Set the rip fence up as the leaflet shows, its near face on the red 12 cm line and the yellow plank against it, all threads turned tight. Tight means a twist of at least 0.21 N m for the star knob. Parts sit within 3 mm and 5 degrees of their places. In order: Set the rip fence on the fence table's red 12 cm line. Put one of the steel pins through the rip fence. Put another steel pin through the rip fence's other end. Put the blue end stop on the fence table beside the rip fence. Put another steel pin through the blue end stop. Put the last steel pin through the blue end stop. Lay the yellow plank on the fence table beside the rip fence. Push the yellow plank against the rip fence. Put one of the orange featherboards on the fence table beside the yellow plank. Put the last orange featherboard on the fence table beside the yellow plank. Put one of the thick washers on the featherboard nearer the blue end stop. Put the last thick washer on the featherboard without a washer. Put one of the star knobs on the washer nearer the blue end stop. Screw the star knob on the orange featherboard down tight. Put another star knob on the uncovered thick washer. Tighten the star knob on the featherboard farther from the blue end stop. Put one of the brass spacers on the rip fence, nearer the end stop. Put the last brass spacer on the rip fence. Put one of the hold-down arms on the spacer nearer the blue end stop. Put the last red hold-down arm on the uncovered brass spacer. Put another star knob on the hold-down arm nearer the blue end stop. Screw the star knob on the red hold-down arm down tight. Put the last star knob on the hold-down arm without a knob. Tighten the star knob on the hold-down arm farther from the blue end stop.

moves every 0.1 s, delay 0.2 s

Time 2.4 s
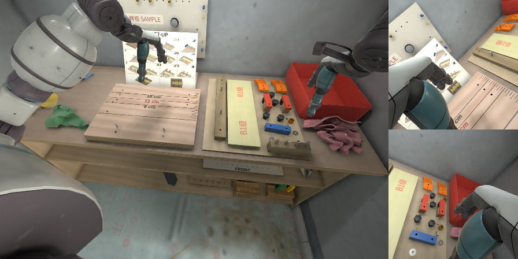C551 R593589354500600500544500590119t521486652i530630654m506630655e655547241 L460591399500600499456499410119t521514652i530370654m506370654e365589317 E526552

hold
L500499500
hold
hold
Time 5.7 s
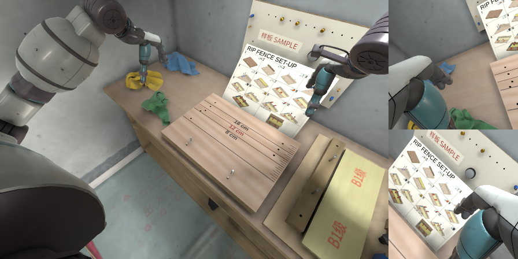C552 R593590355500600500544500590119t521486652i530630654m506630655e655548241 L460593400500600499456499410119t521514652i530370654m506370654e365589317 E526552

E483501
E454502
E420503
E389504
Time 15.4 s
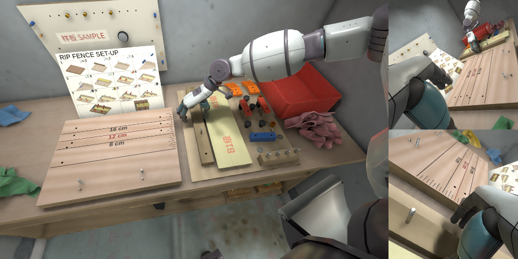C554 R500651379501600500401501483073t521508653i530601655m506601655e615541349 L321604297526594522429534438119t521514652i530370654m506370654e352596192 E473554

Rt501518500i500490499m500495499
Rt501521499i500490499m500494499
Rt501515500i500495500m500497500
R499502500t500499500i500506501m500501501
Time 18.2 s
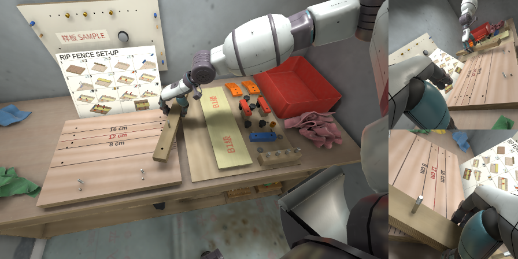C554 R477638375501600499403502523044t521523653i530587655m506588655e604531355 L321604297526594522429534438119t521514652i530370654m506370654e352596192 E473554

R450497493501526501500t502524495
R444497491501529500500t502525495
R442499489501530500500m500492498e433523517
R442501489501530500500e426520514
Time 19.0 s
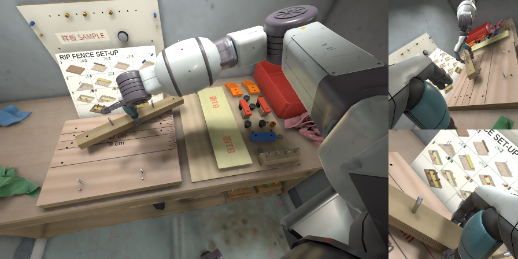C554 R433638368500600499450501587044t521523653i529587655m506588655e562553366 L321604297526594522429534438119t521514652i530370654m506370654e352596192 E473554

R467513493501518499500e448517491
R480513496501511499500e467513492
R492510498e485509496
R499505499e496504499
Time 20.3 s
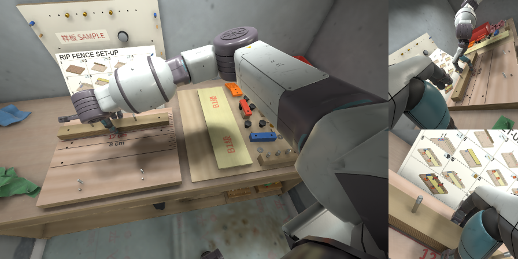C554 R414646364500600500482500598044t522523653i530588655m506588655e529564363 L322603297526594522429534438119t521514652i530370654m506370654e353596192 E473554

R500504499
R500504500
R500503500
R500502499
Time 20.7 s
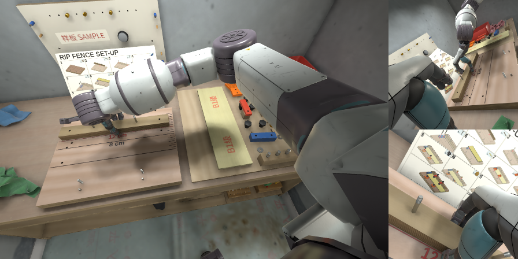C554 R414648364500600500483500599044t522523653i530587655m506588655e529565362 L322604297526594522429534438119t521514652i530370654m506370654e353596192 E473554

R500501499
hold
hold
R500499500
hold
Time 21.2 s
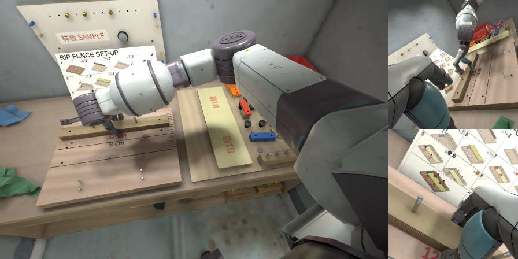C554 R414649365500600500483500599044t522523653i530587655m506588654e529566362 L321604297526594522429534438119t521514652i530370654m506370654e352596192 E473554

hold
hold
R500499500
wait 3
R500500500t501521496i500485497m500493498
Rt500510499i500493499m500497499
Rt500499500i500501500m500501500
hold
Ri500501500m500501500
Rt500500499i500501500m500501500
Rt500499500i500502500m500502500
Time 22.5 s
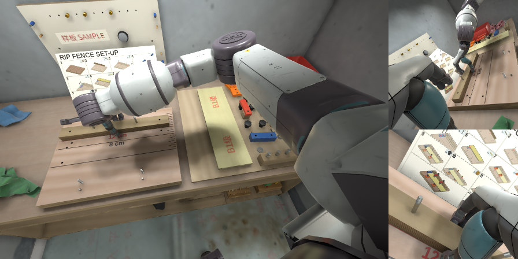C554 R414649364500600500483500599048t522521653i530589655m506589655e529566362 L321603297526594522429534438119t521514652i530370654m506370654e352596192 E473554

Rt500495500i500507500m500506500
Rt500492500i500510500m500509500
Rt500495500m500508500
Rt500499500
hold
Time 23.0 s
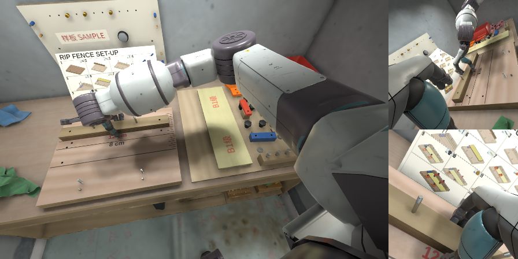C554 R414649364500600500483500598060t522516653i530596655m506596655e529566362 L322603297526594522429534438119t521514652i530370654m506370654e352596192 E473554

hold
R500491500t500501500
R500478500
R500471501
R501474501e503484504
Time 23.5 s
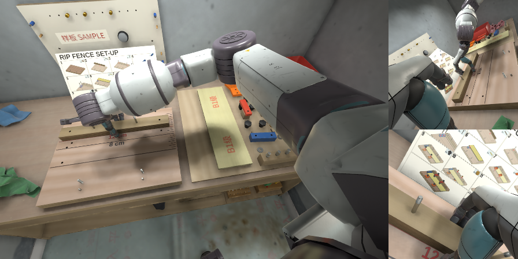C554 R414649364500600500483500598065t522515653i530600655m506600655e529566362 L322603297526594522429534438119t521514652i530370654m506370654e352596192 E473554

R501484500
R500493500
hold
hold
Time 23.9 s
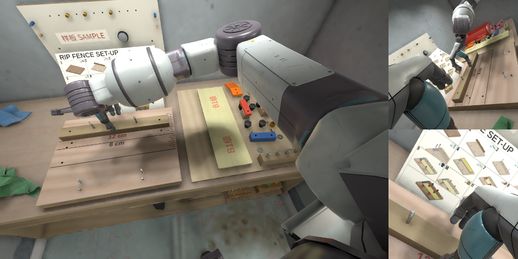C554 R414637365500600500483500598064t522516653i530600655m506600655e530560364 L322603297526594522429534438119t521514652i530370654m506370654e352596192 E473554

hold
Rt500498500i499503500m500498499
Rt500491501i498511501m500481491
Rt500481501i495518501m501464472
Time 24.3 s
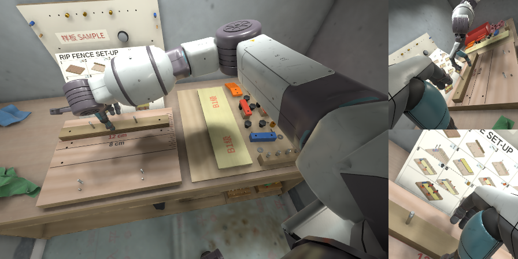C554 R414637364500600500483500598064t522516653i530600655m506600655e530560364 L322603297526594522429534438119t521514652i530370654m506370654e352596192 E473554

Rt500476499i493523498m502462452
Rt500481498i494517497m503476453
Rm501491475
Rt500496499m501497491
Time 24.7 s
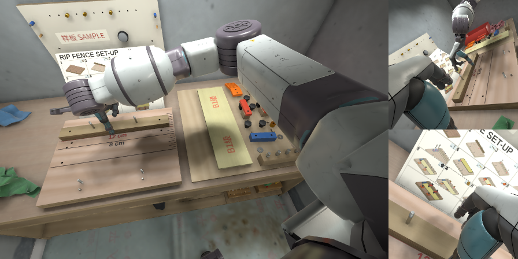C554 R414637364500600500483500599078t521493653i523624655m507558613e530560364 L322603297526594522429534438119t521514652i530370654m506370654e352596192 E473554

Rm500500495
R500499500i500499500
R506491501500499500500t500504501i500496501
R515480502500497500500t500507502i500494501m500500499
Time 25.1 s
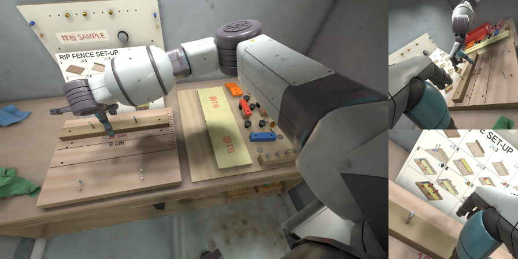C554 R414637364500600500483500598084t521486652i522627654m508554595e530560364 L322603297526594522429534438119t521514652i530370654m506370654e352596192 E473554

R532474502500494501500t500510501i500494500e539482508
R551474502500490500500t500511501i500494499e560479508
R563478502499488500500t500510500i500497498e574481505
R567483501499488500500t500509500e579484499
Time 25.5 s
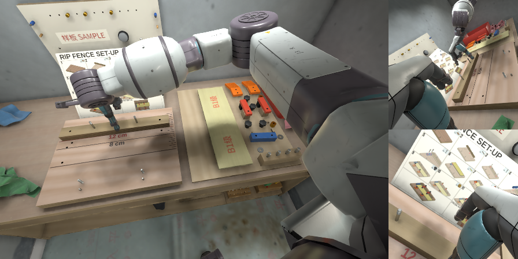C554 R424629365500600500476500597068t522496654i522614657m508554593e539556366 L322604297526594523429534438119t521514652i530370654m506370654e353596192 E473554

R568489499499487500500t500509500i500497499e581486493
R567490498499487500500t500509500i500493500e582487486
R567492496499487499500t500509500i500491500e582489479
R568493495499487499500t500508500i499490500e582489472
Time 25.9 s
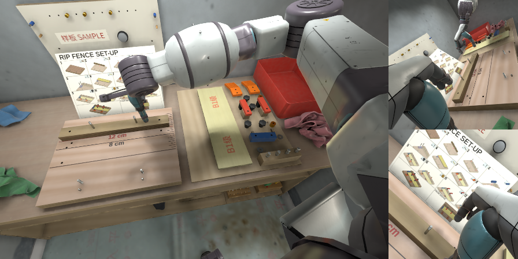C554 R448622365499600500461499592056t522506654i522611655m508554593e571548366 L321603297526594523429534438119t521514652i530370654m506370654e352596192 E473554

R569495494499487500500t500508500i500490500e582492464
R569497493499488500500t500508500i500489500e582494457
R568497493499488500500t500508500i501489500e578492450
R568498492499487499500t500509500i501489500e575493443
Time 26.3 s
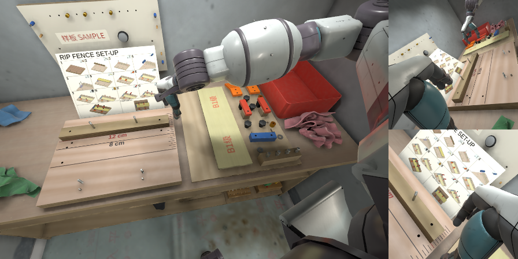C554 R481619363500600500442500581037t522518654i522597655m508554593e607544354 L322604297526594523429534438119t521514652i530370654m506370654e353596192 E473554

R568499490499487499500t500510500i501494500e569494437
R567499489499488500500t500511500i501494500
R567500489499488500500t500503499i500494499
R568501488499488500500t500501499i500499500
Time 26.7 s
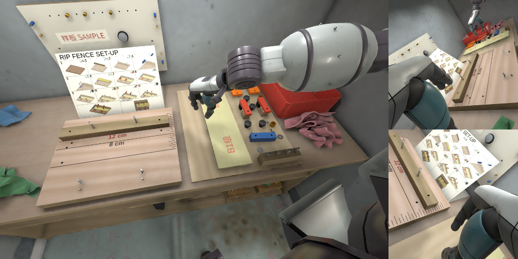C554 R510618359500600500428500569020t522529654i523586655m508554593e639541330 L322603297526594523429534438119t521514652i530370654m506370654e353596192 E473554

R568502487499488500500t500502500i500498500
R567503486499488500500t500511498i501491498m500500498e534497423
R567504486499488500500t499500500i500499500m500500499e525497427
R566505485499488500500t500499500m500500501e519495431
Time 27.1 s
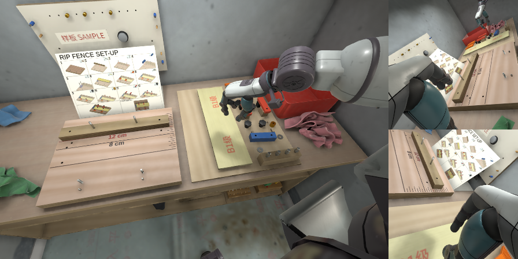C554 R535618355500600500418500557016t522533653i523582655m508554593e661540297 L321603297526594523429534438119t521514652i530370654m506370654e352596192 E473554

R566506484498488499500i499504501m500500501e514496436
R566507483499488499500e509499440
R566509482499488500500e505502445
R566510481499488500500e502502451
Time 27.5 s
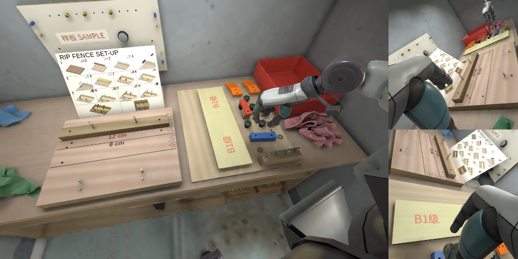C554 R567620347500600500408500539012t521535653i523581655m508554593e670538266 L322603297526594523429534438119t521514652i530370654m506370654e352596192 E473554

R561514481498489499500e501505458
R555516483499490499500
R542518487499492499500
R527519491499495499500
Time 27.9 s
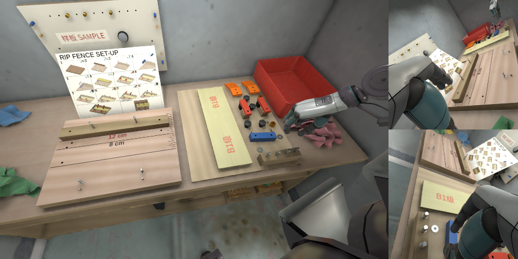C553 R593625339499600500403499524012t521535653i523581655m508554593e671540244 L321603297526594523429534438119t521514652i530370654m506370654e352596192 E473554

R513514496
R505506499
hold
hold
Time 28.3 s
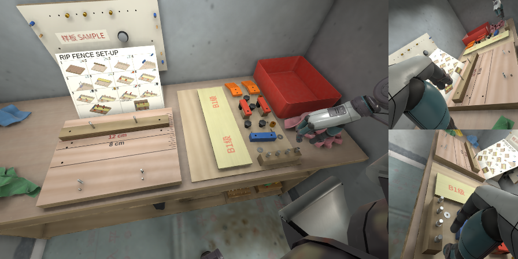C554 R603631336500600500402500518012t521535653i523581655m508554593e671541237 L321603297526594522429534438119t521514652i530370654m506370654e352596192 E473554

R494510496
R490521492
R492526494e500505506
R496524497e500507507
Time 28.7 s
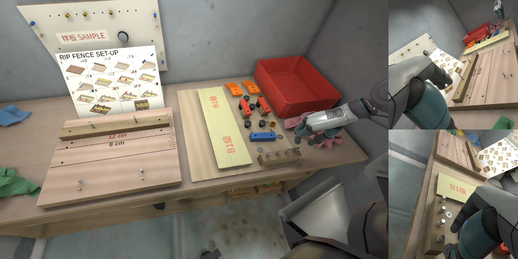C554 R602634334500600499402500518012t522535653i523581655m508554593e671541238 L321603297526594522429534438119t521514652i530370654m506370654e352596192 E473554

R499514499
R500504499
hold
Rt500501500i500499500
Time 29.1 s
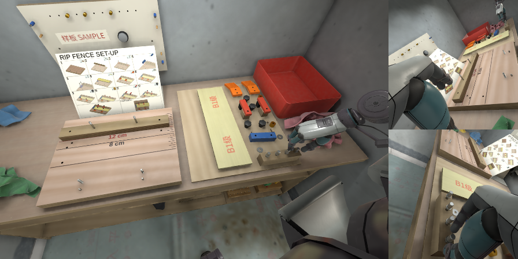C554 R600642333500600499402500518012t522535653i523581655m508554593e671543241 L321604297526594522429534438119t521514652i530370654m506370654e352596192 E473554

Rt500504500i501495500
hold
Rt500504500i501495500
Rt500504500i500495500
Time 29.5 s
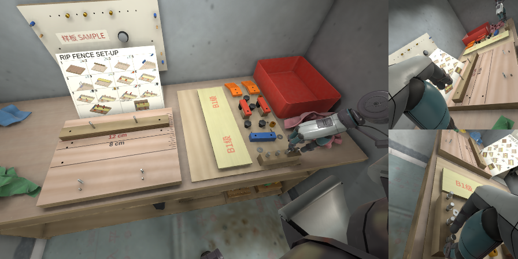C554 R600642333500600499402500518008t522537653i524578655m508554593e671543241 L321604298526594522429534438119t521514652i530370654m506370654e353596192 E473554

R500500500i500496500
Rt499504500i500495500
Rt500504500i501495500
Rt500501500i500499500
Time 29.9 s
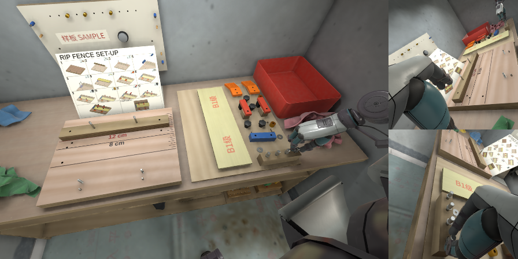C554 R600642333500600499402500518002t522541653i524572655m508554593e671543241 L321604297526594522429534438119t521514652i530370654m506370654e352596192 E473554

Rt501504499i501496498m500500498
Rt501507498i501492497m500499496
Rt501508497
Rt501509497i502491497m500500496
Rm500500496
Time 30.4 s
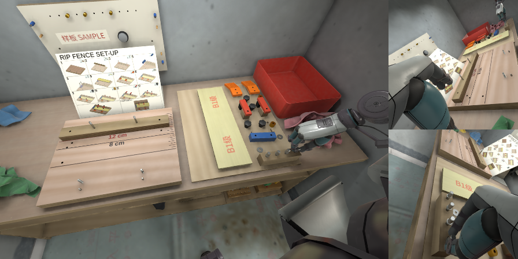C554 R600642333500600499402500518000t522543653i524571655m508554591e671543241 L321604297526594522429534438119t521514652i530370654m506370654e352596192 E473554

Ri501491497m500500496
Rm500500496
hold
R500498500t501508498m500500496
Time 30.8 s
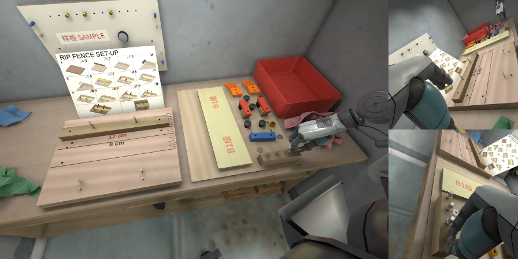C554 R600642333500600499402500518000t522543653i525570655m508554586e671543241 L321604297526594522429534438119t521514652i530370654m506370654e352596192 E473554

R500490500
R500481500m500501497
R500475500
R499475501
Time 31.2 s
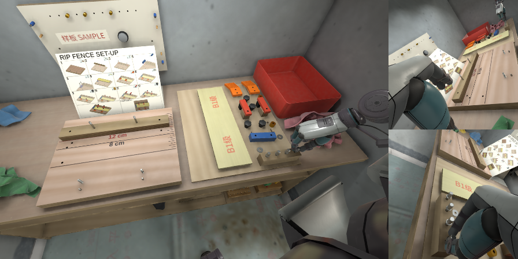C554 R600642333500600499402500518000t522543653i524570655m509554582e671543240 L321604297526594522429534438119t521514652i530370654m506370654e352596192 E473554

R491478506m500501499e500499503
R482481512e500501516
R466484521e501500533
R452487528e501499549
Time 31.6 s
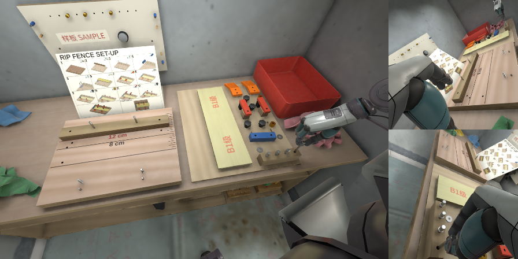C553 R599630334500600500402500518000t522543653i524570655m509555579e671541238 L321604298526594522429534438119t521514652i530370654m506370654e352596192 E473554

R444490530500501500500e498499559
R441491529e495498561
R440493526500501501500e491501562
R439493525500501501500
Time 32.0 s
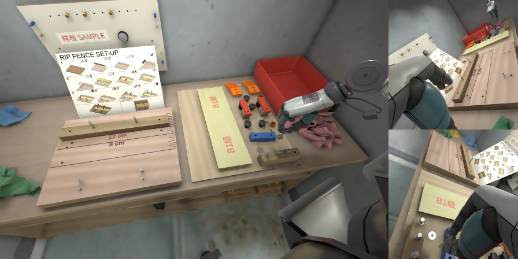C554 R580624345501600499402501518000t522543653i524570655m509556579e671540257 L321603297526594522429534438119t521514652i530370654m506370654e352596192 E473554

R439494524
R438496523501501500500
R437497521501502500500
R436497520
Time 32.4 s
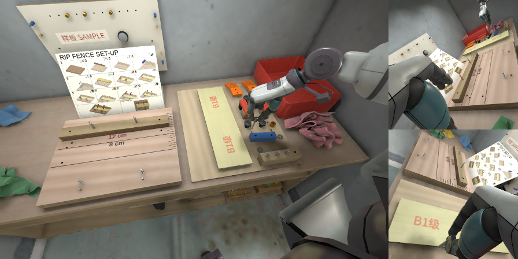C554 R558621354500600498402501519000t522543653i524570655m509556579e665540286 L321603297526594522429534438119t521514652i530370654m506370654e352596192 E473554

R436498517501501501500
R436498517501501501500
R436499515e458499556
R435500513501501501500
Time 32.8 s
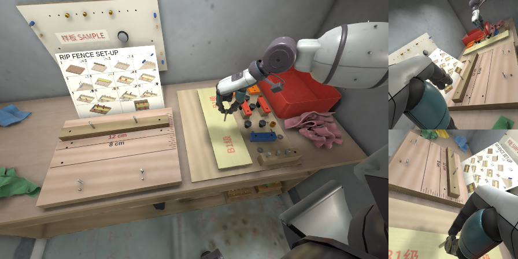C554 R531620363501600498402501521000t522543653i524570655m509556579e652541313 L322603297526594522429534438119t521514652i530370654m506370654e352596192 E473554

R435500513
R435502510501502500500
R435503508
R435505507501501501500e444502538
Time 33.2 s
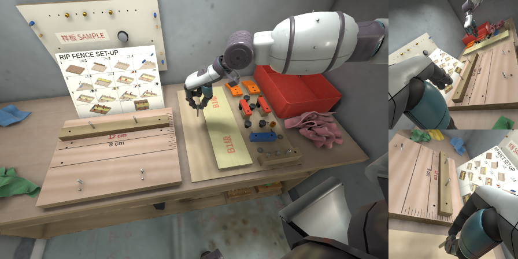C554 R503620368500600498402501522000t522543653i524570655m509556579e632541337 L322603297526594522429534438119t521514652i530370654m506370654e352596192 E473554

R440507505501501501500e446502532
R448508503e453504525
R464511500e465507517
R478511500e479507509
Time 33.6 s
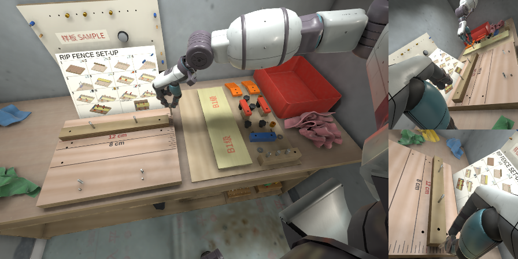C554 R475622372501600498403501524000t522543653i524570655m509556579e608542354 L322603297526594522429534438119t521514652i530370654m506370654e352596192 E473554

R491509501501501501500e492505503
R498506501
hold
hold
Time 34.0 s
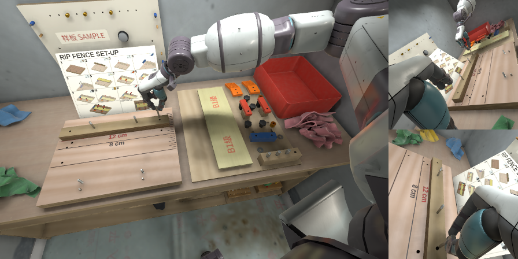C554 R461626372501600499403501524000t522543653i524570655m509556579e597544359 L322604297526594522429534438119t521514652i530370654m506370654e353596192 E473554

hold
hold
hold
R501502500
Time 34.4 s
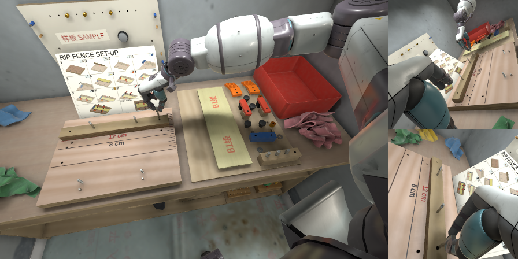C554 R460627372500600499403500525000t522543653i524570655m509556579e597545359 L321604297526594522429534438119t521514652i530370654m506370654e352596192 E473554

R501505500
R500506500
R500506500499500500500
R500506500
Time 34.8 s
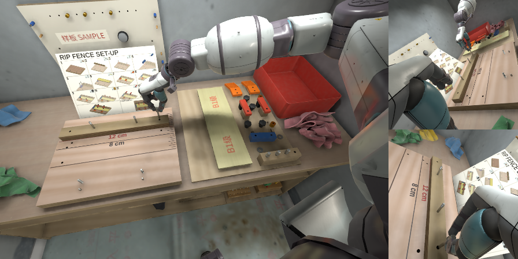C554 R461628372500600499403500525000t522543653i524570655m509556579e597545359 L321604297526594522429534438119t521514652i530370654m506370654e352596192 E473554

R500506500
R500506500
R500505500
R500505500
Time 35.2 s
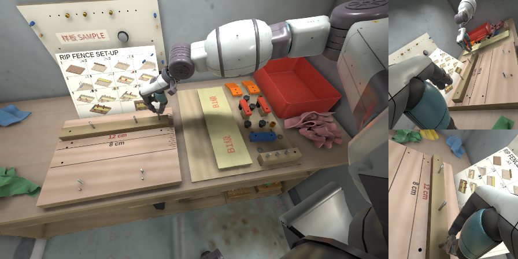C554 R461631372500600498403500525000t522543653i524570655m509556579e597547359 L321604297526594522429534438119t521514652i530370654m506370654e352596192 E473554

R500505500
R500506501
R501506501t502509498i501492498
R501506501
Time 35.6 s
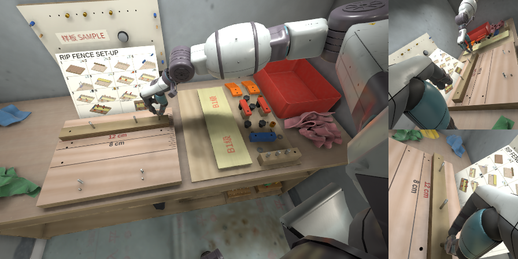C554 R461633372500600498403500525000t522543653i524570655m509556579e596548359 L321604297526594522429534438119t521514652i530370654m506370654e352596192 E473554

R500505501
R500505500
R500506500
R500506500
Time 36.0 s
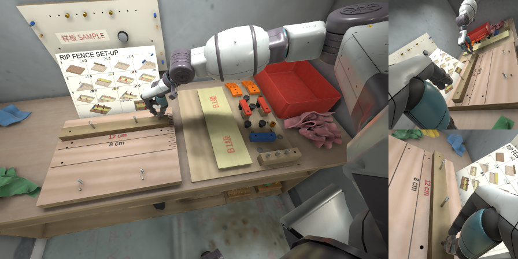C554 R461636373500600498403500525000t522544653i524571655m509556579e596549359 L321604297526594522429534438119t521514652i530370654m506370654e352596192 E473554

R500505500
R500505500
R500506500
R500506500
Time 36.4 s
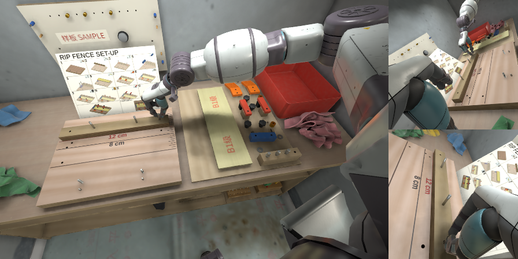C554 R461638373500600498403500525000t522544653i524571655m509556579e596550359 L321604297526594522429534438119t521514652i530370654m506370654e352596192 E473554

R500506500
R500506500e499500501
R500506500e499499501
hold
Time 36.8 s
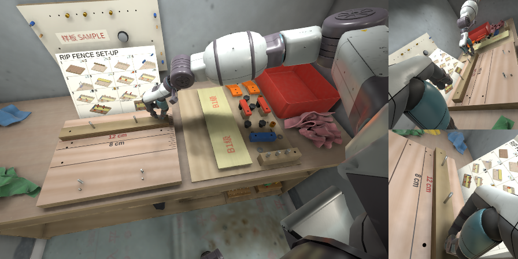C554 R461640372500600498403500525000t522544653i524571655m509556579e595552359 L321604297526594522429534438119t521514652i530370654m506370654e352596192 E473554

R500500500 L500500500
hold
hold
hold
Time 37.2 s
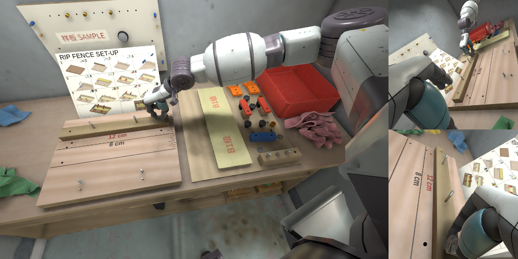C554 R461642372500600498403500525000t522543653i524571655m509556579e595551359 L322603297526594522429534438119t521514652i530370654m506370654e352596192 E473554

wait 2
Rt501507498i501492498
Rt500503499i500497499
Rt500499500i500501500
hold
Ri500501500
Rt500499500i500501500
Rt500498500i499502500
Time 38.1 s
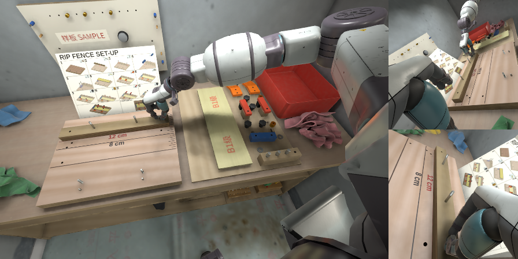C554 R461642372500600498403500525001t522542653i524571655m509556579e595551359 L322604297526594522429534438119t521514652i530370654m506370654e352596192 E473554

Rt500494500i499507500m500500502
Rt500493500i499511499m500501505
Rt500496500i499511499m500500506
Ri499505500m500498509
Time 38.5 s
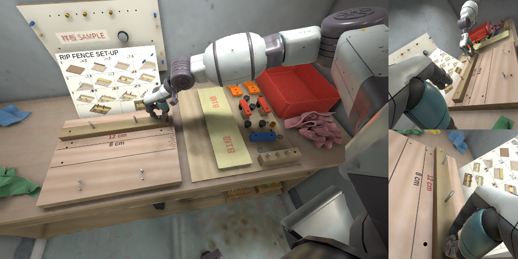C554 R461642372500600498403500525008t522538653i524576655m509556580e595551359 L322604297526594522429534438119t521514652i530370654m506370654e352596192 E473554

Ri500500501m500498507
Ri500497500
R501493500m500500503
R501484500i500498500m500500503
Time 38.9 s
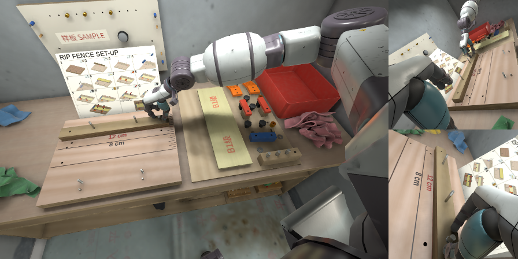C554 R461642372500600498403500525013t522535653i523583655m509554590e595551359 L322604297526594522429534438119t521514652i530370654m506370654e352596192 E473554

R508479498
R519480495
R536483489500499500500
R553485485
